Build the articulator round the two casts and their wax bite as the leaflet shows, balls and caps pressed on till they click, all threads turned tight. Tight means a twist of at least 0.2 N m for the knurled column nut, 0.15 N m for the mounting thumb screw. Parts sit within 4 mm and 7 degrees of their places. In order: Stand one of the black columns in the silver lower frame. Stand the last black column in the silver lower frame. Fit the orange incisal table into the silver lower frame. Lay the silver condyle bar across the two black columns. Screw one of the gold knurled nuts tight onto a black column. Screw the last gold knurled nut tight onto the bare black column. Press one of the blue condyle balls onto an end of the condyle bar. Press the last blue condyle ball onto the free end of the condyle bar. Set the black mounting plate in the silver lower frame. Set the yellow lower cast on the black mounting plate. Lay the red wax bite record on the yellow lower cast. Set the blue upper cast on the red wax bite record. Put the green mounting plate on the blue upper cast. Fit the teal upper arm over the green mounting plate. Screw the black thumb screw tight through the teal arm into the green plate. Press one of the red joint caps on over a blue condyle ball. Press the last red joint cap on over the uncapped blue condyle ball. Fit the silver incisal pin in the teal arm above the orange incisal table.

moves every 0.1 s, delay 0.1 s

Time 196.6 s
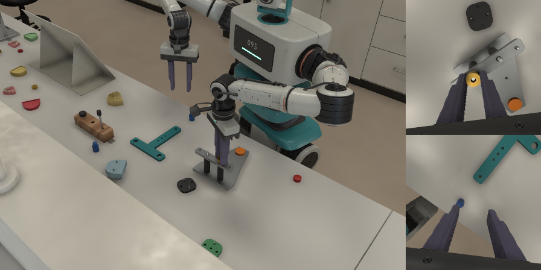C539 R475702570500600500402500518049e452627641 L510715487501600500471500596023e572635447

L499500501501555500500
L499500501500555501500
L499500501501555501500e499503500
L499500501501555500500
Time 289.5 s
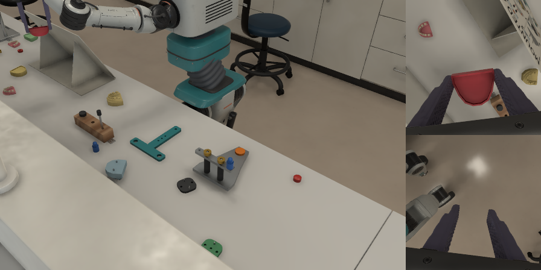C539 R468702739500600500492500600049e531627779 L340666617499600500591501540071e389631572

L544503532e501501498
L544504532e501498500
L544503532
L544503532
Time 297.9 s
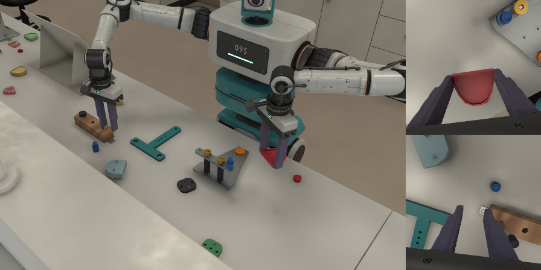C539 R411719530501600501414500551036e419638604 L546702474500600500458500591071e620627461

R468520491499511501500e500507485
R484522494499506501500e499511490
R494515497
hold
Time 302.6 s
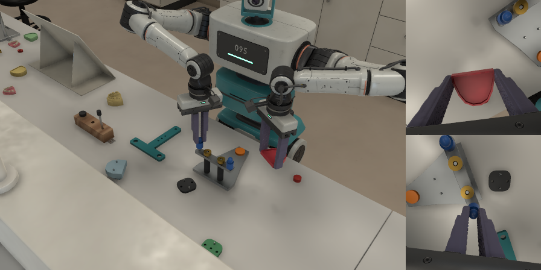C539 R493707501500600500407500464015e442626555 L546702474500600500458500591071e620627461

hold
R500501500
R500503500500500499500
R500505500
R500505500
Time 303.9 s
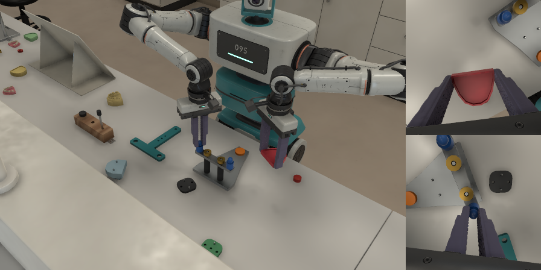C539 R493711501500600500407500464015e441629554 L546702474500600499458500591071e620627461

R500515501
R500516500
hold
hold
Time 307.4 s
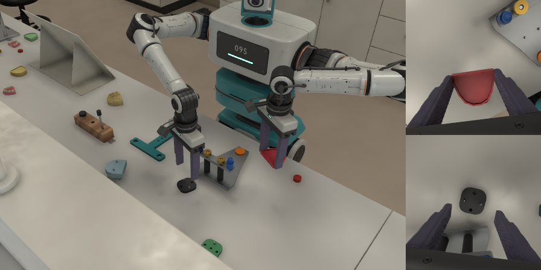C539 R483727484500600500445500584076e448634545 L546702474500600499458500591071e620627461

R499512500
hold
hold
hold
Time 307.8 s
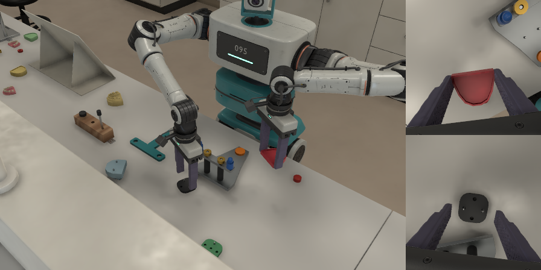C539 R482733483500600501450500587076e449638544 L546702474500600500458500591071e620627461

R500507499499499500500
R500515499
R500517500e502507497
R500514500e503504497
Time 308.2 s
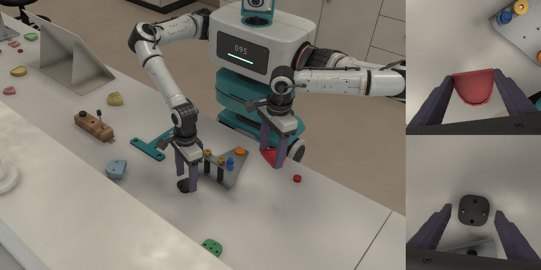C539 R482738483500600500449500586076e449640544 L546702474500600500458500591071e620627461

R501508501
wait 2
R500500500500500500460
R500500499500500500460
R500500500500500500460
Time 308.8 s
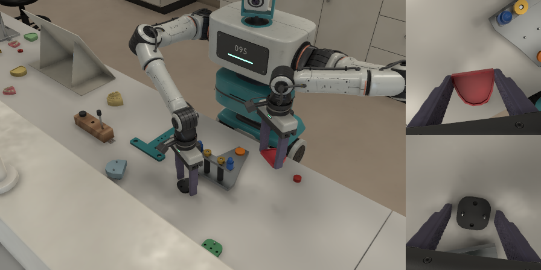C539 R483741483500600500449500586076e449641543 L546702474500600500458500591071e620627461

R500500500
R500500500499500500460
R500500500500500500460
R500500500500500500490
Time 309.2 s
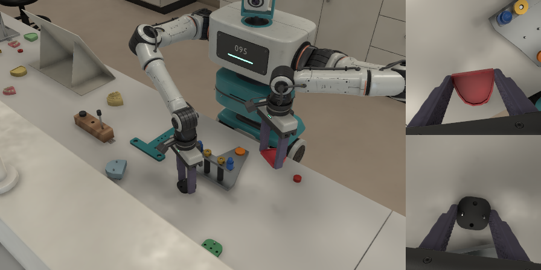C539 R483741483500600499449501586055e449641543 L546702474500600500458500591071e620627461

R500500500500500500490
R500500500500500500490
hold
hold
hold
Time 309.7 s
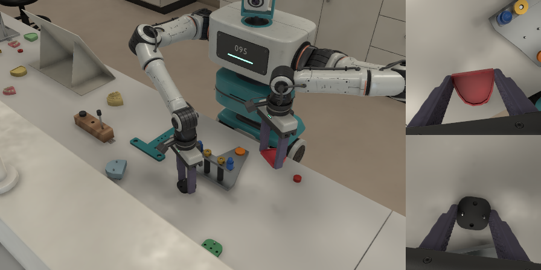C539 R482741483500600499449501586055e449641543 L546702474500600500458500591071e620627461

hold
R500483500
R500465500
R500454500
R500449500
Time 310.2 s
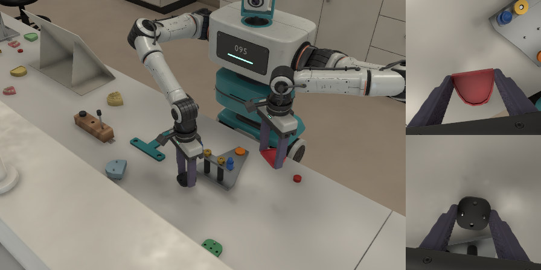C539 R483730483500600499449501586055e449637544 L546702474500600500458500591071e620627461

R500447501500499500500
R501448504501496500500
R504454513501485500500e499475513
R508463522500473500500
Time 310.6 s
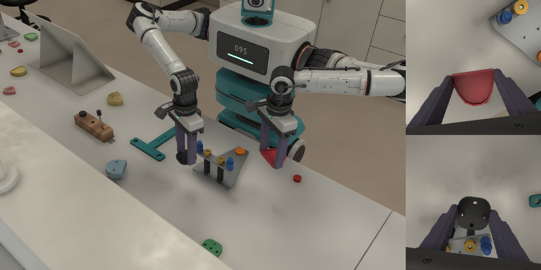C539 R483707484500600499444501583055e448626549 L546702474500600500458500591071e620627461

R512480531500464500500
R515496536501457500500
R519503533501454500500
R523503528501454500500e496503503
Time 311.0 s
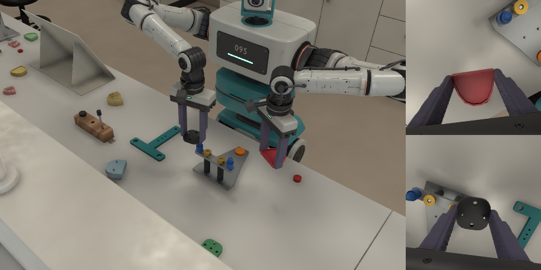C539 R489700498500600499407501538055e443621557 L546702474500600500458500591071e620627461

R528503520501454500500e503503495
R533502512500454500500e509505487
R538502505500454500500e515507480
R540505501500455500500e520509476
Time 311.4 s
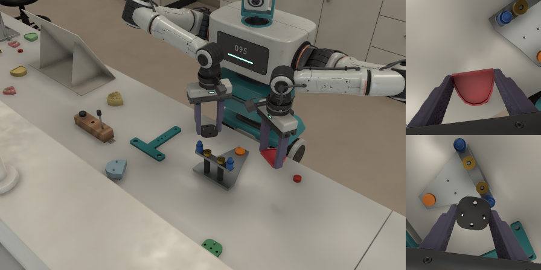C539 R502701506500600500405500468055e444622555 L546702474500600500458500591071e620627461

R535519499500462500500
R527535498500471500500
R515547499500483499500
R505550499499494499500
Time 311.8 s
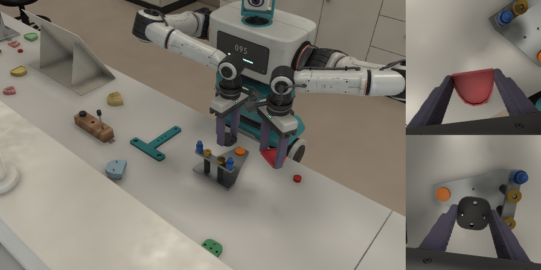C539 R516712506500600501434500425055e452629544 L546702474500600500458500591071e620627461

R501544500
R500533500e503514495
R500520500
R500509500500500500500
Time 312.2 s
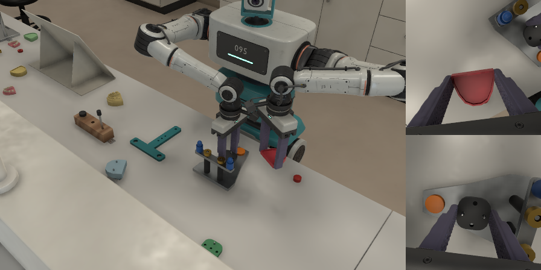C539 R517730506500600500436500423055e454639540 L546702474500600500458500591071e620627461

R500503500
hold
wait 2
R499501500
R499503500500499500500
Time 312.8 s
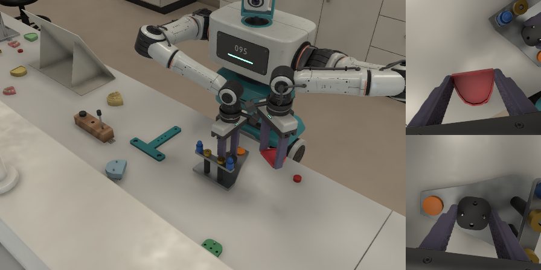C539 R517731506500600500436500423055e454640540 L546702474500600500458500591071e620627461

R499504500
R500504500
R500505500
R500505500
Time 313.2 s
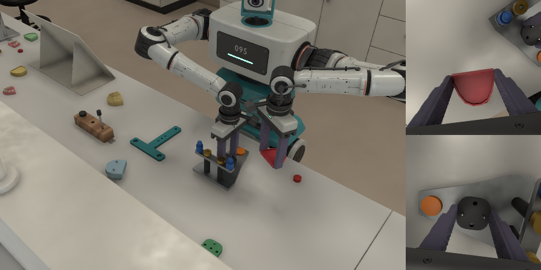C539 R516733506500600500437500422055e454641540 L546702474500600500458500591071e620627461

R500504500
R500504500
hold
hold
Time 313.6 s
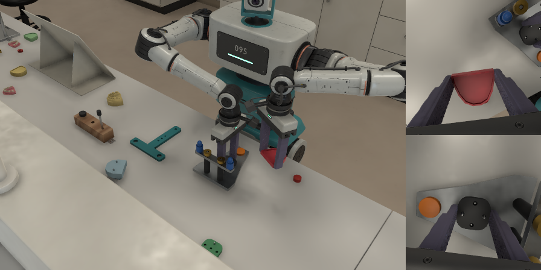C539 R516735506500600500437500422055e454642540 L546702474500600500458500591071e620627461

R500500500
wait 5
R500500500500500500514
hold
hold
hold
R500491500
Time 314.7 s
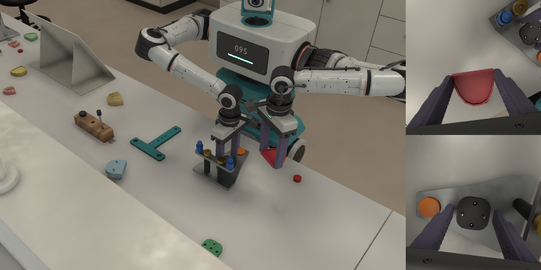C539 R516735506500600500437500422069e454642540 L546702474500600500458500591071e620627461

R500475500
R500460500
R500451500
R497447502500504500500
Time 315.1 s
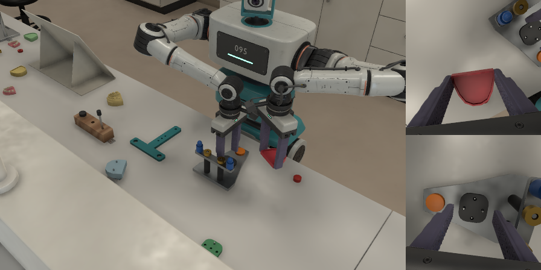C539 R516725506500600500437500422069e453637541 L546702474500600500458500591071e620627461

R492448505500510500500
R482460511501520500500e487474521
R469479518501534500500e478479529
R461494522500544500521e473486534
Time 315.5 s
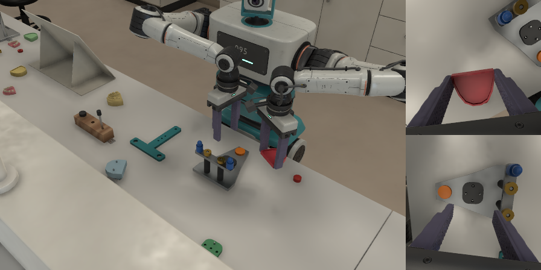C539 R512703508500600500425500434069e449626548 L546702474500600500458500591071e620627461

R459503524500546500500e473491536
R459507524501547500500e474494537
R460508524501547500500e476496539
R459508524501547500500e479497540
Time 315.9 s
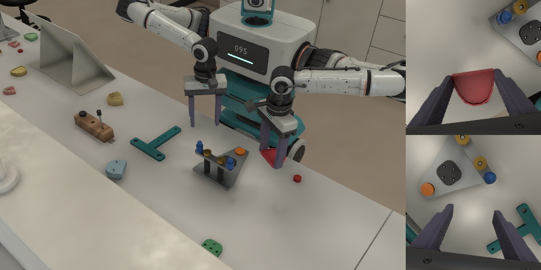C539 R495703518500600499400500498079e437621565 L546702474500600500458500591071e620627461

R459507524501547500500e481498542
R460507524501546500500e483500543
R460508525501546500500e486503543
R461507526501547501500e488504544
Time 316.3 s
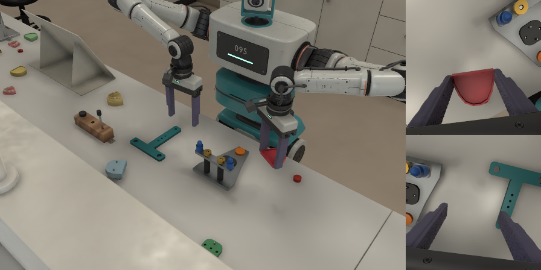C539 R477707529501600499423501564090e428620584 L546702474500600500458500591071e620627461

R462507527500547501500e491506545
R463507528500546501500e493509546
R464507530501546500500e496512546
R465507531501547500500
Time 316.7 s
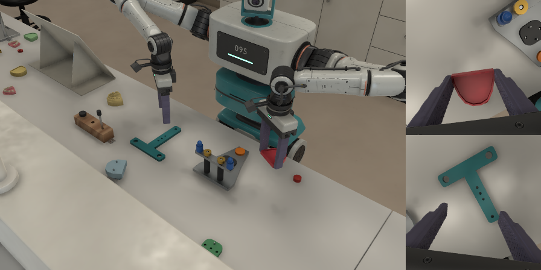C539 R460710541500600499485501599090e423624605 L546702474500600500458500591071e620627461

R466507531501547500500e499526546
R466507532501546500500e501534547
R467508533501546501500e505537546
R468507534501547501500e511531545
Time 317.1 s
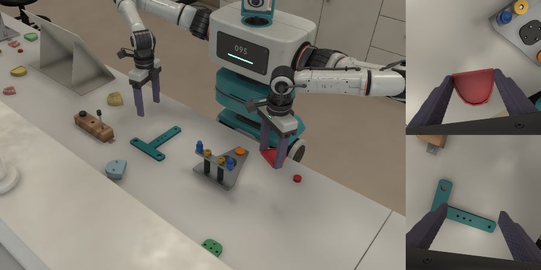C539 R444713555501600499554500584090e423635627 L546702474500600500458500591071e620627461

R469507536501547501500
R470507536501546501500
R470507537501546501500
R471506538501547500500
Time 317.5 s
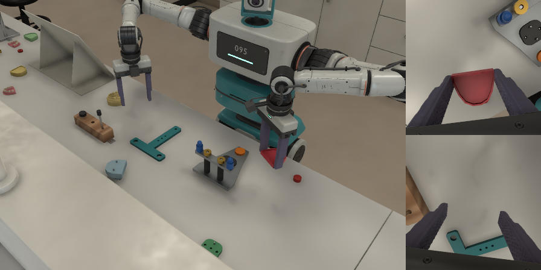C539 R431716571500600499596500527090e430650647 L546702474500600500458500591071e620627461

R471506538500547500500
R471507538501546501500
R471507538501546501500
R471507537501547501500
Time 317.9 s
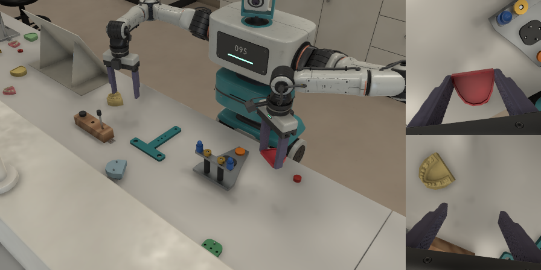C539 R418719588501600499590499456090e441661659 L546702474500600500458500591071e620627461

R471506537501547500500e517512513
R476511531501538500500e513510509
R485520520501523501500e509508505
R492519509501511501500e505502504
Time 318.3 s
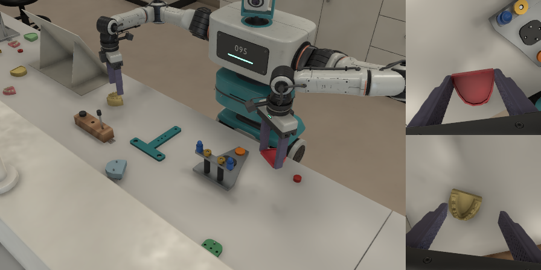C539 R406723604501600499543499410090e448667665 L546702474500600500458500591071e620627461

R497508502500504501500e501499501
R500501500
hold
hold
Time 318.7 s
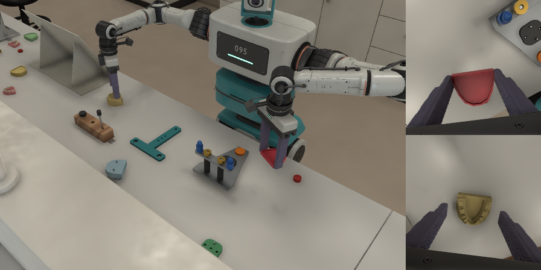C539 R404728606500600500533500406090e450667666 L546702474500600500458500591071e620627461

R500508500
R500516500
R500520500500499499500
R500520499
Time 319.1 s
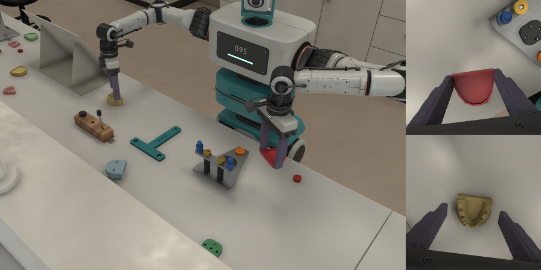C539 R404732606500600500533500406090e450667666 L546702474500600500458500591071e620627461

R500518499
R500514500
R500508500
hold
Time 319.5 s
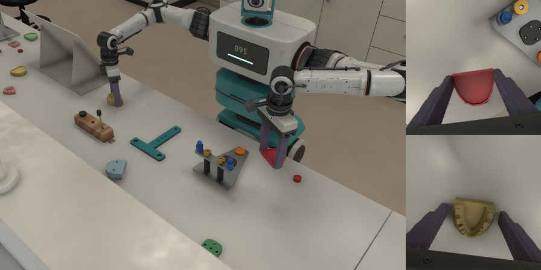C539 R404740606501600500534500406090e449666666 L546702474500600500458500591071e620627461

R500500500
R500500500500500500460
R500500500500500500460
R500500500500500500460
R500500500500500500460
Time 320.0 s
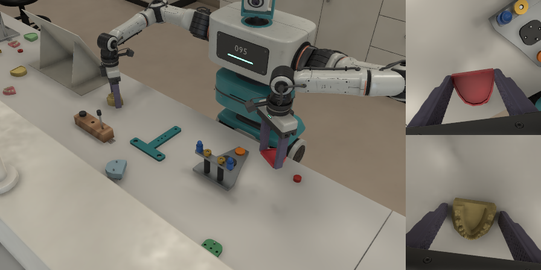C539 R404740606501600500534500406082e449666666 L546702474500600500458500591071e620627461

R500500500500500500490
R500500500500500500490
R500500500500500500490
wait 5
R502484498500498500500
R507471494500493500500
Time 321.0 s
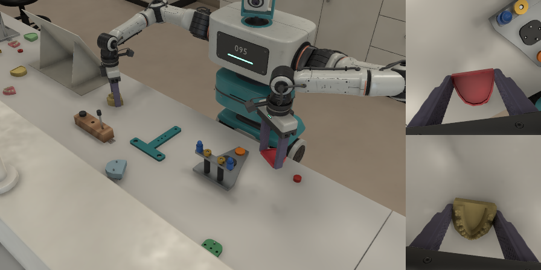C539 R404740606501600500534500406070e449666666 L546702474500600500458500591071e620627461

R520475483500482500500
R532486471500470500500e492497494
R537492465500464500500e487495490
R538494464500464500500e483489488
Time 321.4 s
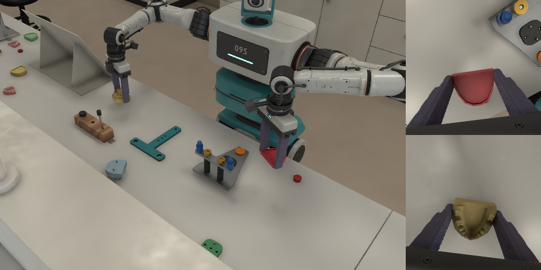C539 R415730597500600500564500423070e448665665 L546702474500600500458500591071e620627461

R538495465500464500500e479486483
R538495465500464499500
R538494465500464499500
R539494464499464499500
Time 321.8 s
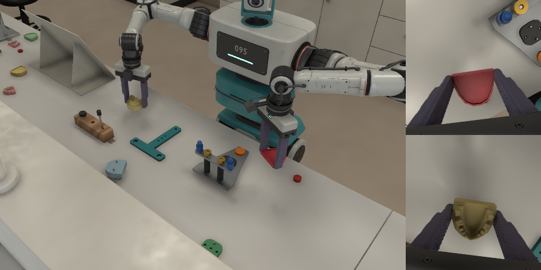C539 R431728581499600501595501469070e438658657 L546702474500600500458500591071e620627461

R539494464499463499500
R539494464499463499500
R539495464499464499500
R538495464499464499500
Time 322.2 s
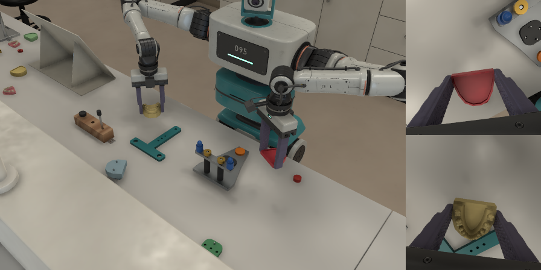C539 R449726566499600500597501525070e425648638 L546702474500600499458500591071e620627461

R539494464500464499500
R539494463500464500500e492479431
R539494463499464499500e500482434
R538494463499464499500e506487437
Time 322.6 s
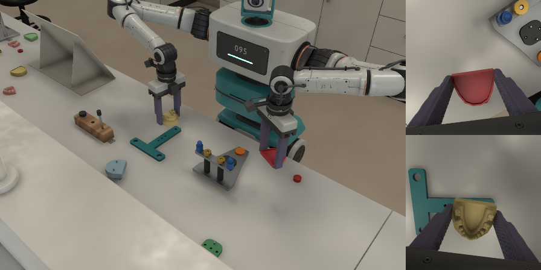C539 R466724550499600501569500573070e419638609 L546702474500600499458500591071e620627461

R538494463499464499500e512491438
R539494463499464499500e516493442
R539494464499464499500e520496446
R539494464499464500500e524499448
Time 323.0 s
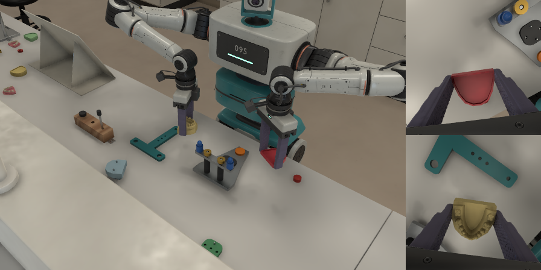C539 R483721534499600500519500598070e424633580 L546702474500600499458500591071e620627461

R538494464499464500500e527501452
R538494465500464499500e529501457
R538494465500464499500
R538496465499464499500
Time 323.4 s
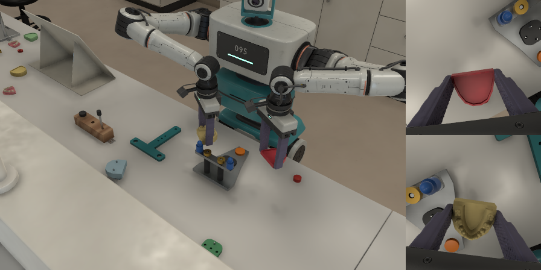C539 R500719518499600501464499593070e436633558 L546702474500600499458500591071e620627461

R536503467499466499500
R531511471499470500500
R519520482499481500500
R506526493499493500500
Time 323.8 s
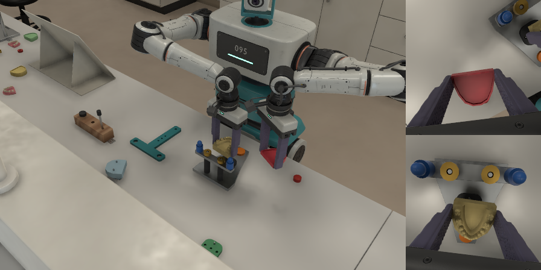C539 R515722505500600501425499566070e450638543 L546702474500600499458500591071e620627461

R500519499
R499509500
R499503500
R499501500500500500500
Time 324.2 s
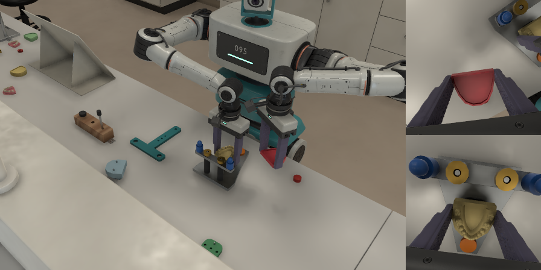C539 R516729504500600500423500564070e453643541 L546702474500600500458500591071e620627461

hold
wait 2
R500501501
R500502501500499500500
R500503501
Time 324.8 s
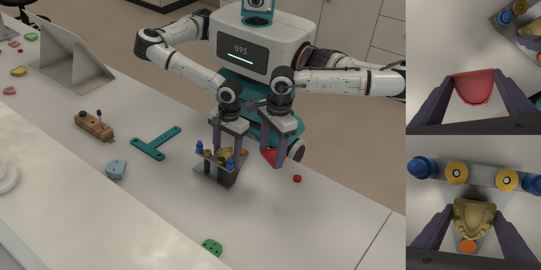C539 R515729504500600500423500564070e452643541 L546702474500600500458500591071e620627461

R500504500
R500504500
R500504500
R500504500
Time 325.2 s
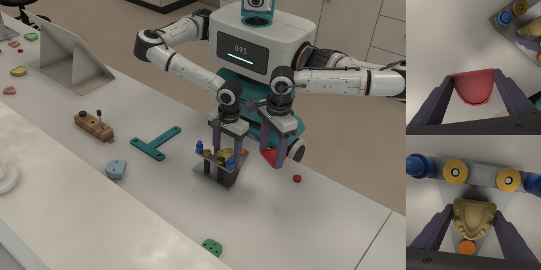C539 R515731504500600500423500563070e452644540 L546702474500600500458500591071e620627461

R500504500
hold
hold
R500500500500500500514 L500491500
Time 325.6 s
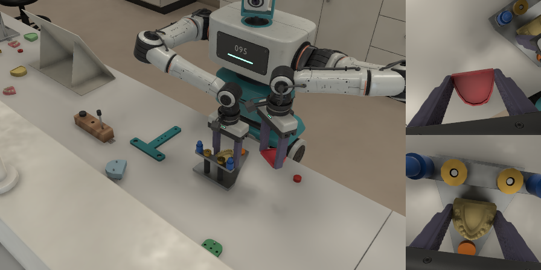C539 R515733504500600500423500563070e452645540 L546702474500600500458500591071e620627461

L500482500
L500479500
L500483500
L500490500
